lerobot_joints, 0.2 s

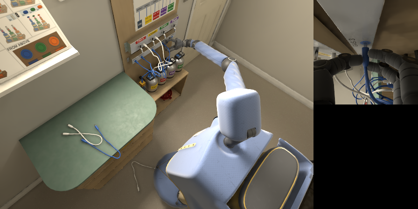R joints 54 59 -64 49 -10 71 -114, 952 -625 899, 54 84 1, -6 5 -100, 7, tips 0 -17 158, 15 13 161, -15 12 161. Torso joints 640. Base. Camera 151 317 1950, 32 -36 -88, -69 -72 5
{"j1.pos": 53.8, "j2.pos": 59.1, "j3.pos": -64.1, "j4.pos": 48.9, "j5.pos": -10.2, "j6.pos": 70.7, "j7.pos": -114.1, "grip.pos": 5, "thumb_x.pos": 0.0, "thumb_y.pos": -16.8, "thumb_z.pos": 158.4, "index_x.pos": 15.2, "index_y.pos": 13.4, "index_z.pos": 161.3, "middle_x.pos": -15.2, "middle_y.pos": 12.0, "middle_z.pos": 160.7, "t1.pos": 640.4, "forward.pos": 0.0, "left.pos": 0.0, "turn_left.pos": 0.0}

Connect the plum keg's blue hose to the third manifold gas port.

{"j1.pos": 54.6, "j2.pos": 58.4, "j3.pos": -64.8, "j4.pos": 47.8, "j5.pos": -10.3, "j6.pos": 71.0, "j7.pos": -114.0, "grip.pos": 0, "thumb_x.pos": 0.0, "thumb_y.pos": 1.2, "thumb_z.pos": 147.4, "index_x.pos": 15.2, "index_y.pos": -3.6, "index_z.pos": 151.3, "middle_x.pos": -15.2, "middle_y.pos": -3.8, "middle_z.pos": 151.7, "t1.pos": 640.4, "forward.pos": 0.0, "left.pos": 0.0, "turn_left.pos": 0.0}
